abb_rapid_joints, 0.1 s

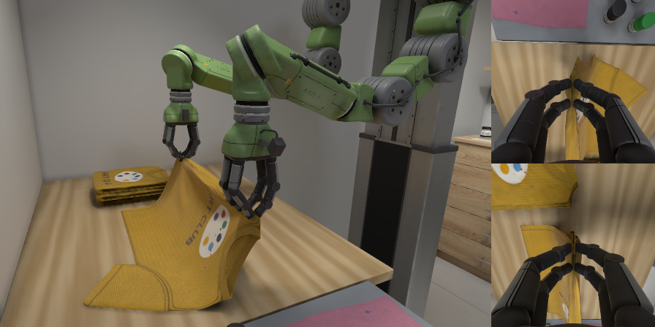R joints 1 1 56 49 132 133 -50, 552 -203 161, 1 0 -100, -100 -1 -1, 1, tips 18 -7 146, 18 10 146, -18 8 146, -18 -8 146. L joints 1 6 41 63 125 141 -56, 548 207 160, 0 0 -100, 100 0 0, 0, tips 19 7 147, 18 -9 148, -18 -9 147, -18 8 147. Torso joints 812. Base. Camera 797 677 379, -44 -86 -26, -89 45 3
T_ROB_R: MoveAbsJ [0.8,1.2,55.5,48.6,131.6,132.5,-49.7], vmax, fine, tool0;
T_ROB_R: g_MoveTo 0.6;
T_ROB_R: Set_thumb [18.3,-6.6,145.8];
T_ROB_R: Set_index [18.4,9.9,145.9];
T_ROB_R: Set_middle [-18.4,7.5,146.0];
T_ROB_R: Set_ring [-18.4,-8.4,146.4];
T_ROB_L: MoveAbsJ [1.1,5.9,41.0,63.0,124.9,141.3,-56.1], vmax, fine, tool0;
T_ROB_L: g_MoveTo 0.3;
T_ROB_L: Set_thumb [18.5,7.0,147.4];
T_ROB_L: Set_index [18.4,-9.3,147.9];
T_ROB_L: Set_middle [-18.4,-9.5,147.3];
T_ROB_L: Set_ring [-18.4,7.6,147.3];
Set_torso [811.5];
Set_base [0.0,0.0,0.0];

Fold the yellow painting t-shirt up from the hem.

T_ROB_R: MoveAbsJ [0.9,-2.6,55.7,51.8,132.6,131.3,-48.9], vmax, fine, tool0;
T_ROB_R: g_MoveTo 0.0;
T_ROB_R: Set_thumb [18.4,23.6,125.3];
T_ROB_R: Set_index [18.4,-33.1,114.0];
T_ROB_R: Set_middle [-18.4,-34.5,113.1];
T_ROB_R: Set_ring [-18.4,35.0,112.7];
T_ROB_L: MoveAbsJ [1.2,2.6,40.7,66.3,126.1,139.7,-54.9], vmax, fine, tool0;
T_ROB_L: g_MoveTo 0.0;
T_ROB_L: Set_thumb [18.5,-27.1,123.0];
T_ROB_L: Set_index [18.4,36.7,110.7];
T_ROB_L: Set_middle [-18.4,35.3,111.7];
T_ROB_L: Set_ring [-18.4,-38.5,110.1];
Set_base [-0.2,0.2,0.0];
